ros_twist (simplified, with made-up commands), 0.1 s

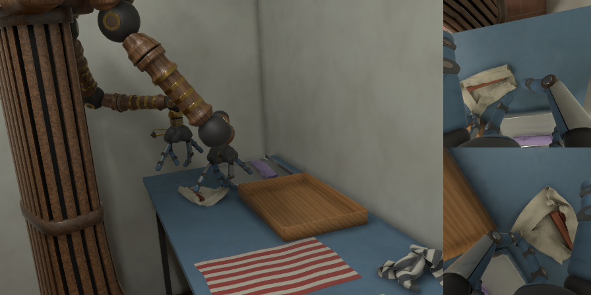R 553 -93 62, 0 1 -100, 4 100 1, 0, tips 0 -5 175, 146 0 157, -1 14 178, -146 0 158. L 498 147 128, 0 0 -100, -23 97 0, 30, tips 0 25 179, 146 0 158, 0 -25 179, -146 0 157. Base. Camera -579 -1548 725, 59 76 -26, 77 -63 -8

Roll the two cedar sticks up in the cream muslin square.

right_twist: {linear: {x: 0.012, y: -0.001, z: -0.029}, angular: {x: 0.00, y: 0.00, z: 0.00}}
right_gripper: {position: 0.000}
right_thumb: {thumb_x: 0.000, thumb_y: 0.000, thumb_z: 0.000}
right_index: {index_x: 0.000, index_y: 0.000, index_z: 0.000}
right_middle: {middle_x: 0.000, middle_y: 0.000, middle_z: 0.000}
right_ring: {ring_x: 0.000, ring_y: 0.000, ring_z: 0.000}
left_twist: {linear: {x: 0.000, y: 0.000, z: 0.000}, angular: {x: 0.00, y: 0.00, z: 0.00}}
left_gripper: {position: 0.030}
left_thumb: {thumb_x: 0.000, thumb_y: 0.000, thumb_z: 0.000}
left_index: {index_x: 0.000, index_y: 0.000, index_z: 0.000}
left_middle: {middle_x: 0.000, middle_y: 0.000, middle_z: 0.000}
left_ring: {ring_x: 0.000, ring_y: 0.000, ring_z: 0.000}
cmd_vel: {linear: {x: 0.000, y: 0.000}, angular: {z: 0.00}}
